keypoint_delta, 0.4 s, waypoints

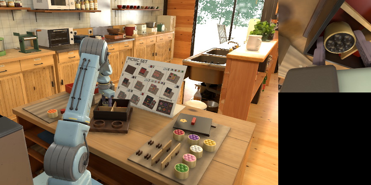R -186 504 1154, 0 100 0, 65 0 -76, 49. Base. Camera 563, 1 36 93, 100 -2 0

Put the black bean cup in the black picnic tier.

R500505500489501511510501489
